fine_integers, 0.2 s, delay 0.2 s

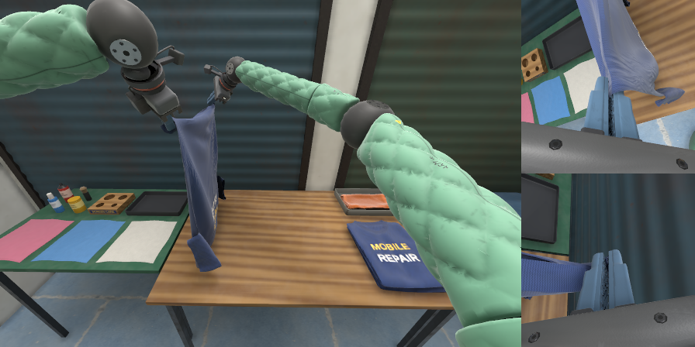R 1045 233 1408, 44 68 -59, 72 13 68, 4. L 630 240 1411, 59 13 -80, -49 -73 -48, 2. Base. Head 0 29. Camera 157 5 1532, 87 0 -49, 0 -100 0
104550,23278,140774,15076,23585,14203,397,63033,23972,141143,-25251,9273,-7609,250,0,0,0,17,4996

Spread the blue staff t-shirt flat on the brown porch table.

104520,19464,137110,15378,23873,14046,0,62947,20083,137402,-25267,9189,-7382,0,1,1,-1,10,5004
